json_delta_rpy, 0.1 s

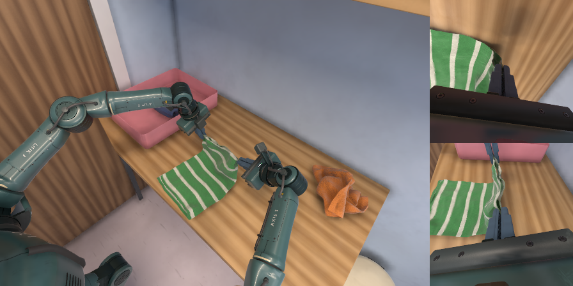R 660 -82 891, 17 84 -52, 95 0 31, 2. L 668 116 874, 30 -9 -95, 95 0 30, 3. Base. Camera 252 -340 1475, 50 47 -72, 70 -72 2

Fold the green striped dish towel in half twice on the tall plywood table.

{"right": {"position": {"x": -8.0, "y": 1.0, "z": 2.1}, "rotation": {"roll": 2.0, "pitch": 1.3, "yaw": 0.7}}, "left": {"position": {"x": -6.5, "y": 0.5, "z": 1.7}, "rotation": {"roll": 0.1, "pitch": 1.4, "yaw": -0.1}, "grip": 0.00}}
